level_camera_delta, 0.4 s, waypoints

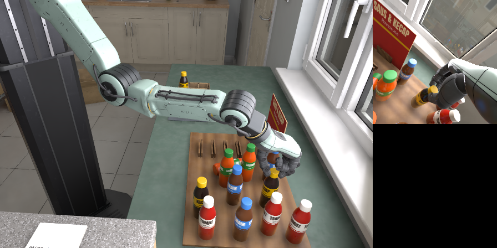R 257 532 563, 6 100 0, 99 -6 9, 17, tips 20 37 148, 31 73 150, 8 73 150, -13 49 73. Base. Camera 1467, 1 55 83, 100 -1 0

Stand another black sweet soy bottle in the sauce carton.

R500470500500500500485t503528489i497485495m499485494r500502495 B500500500
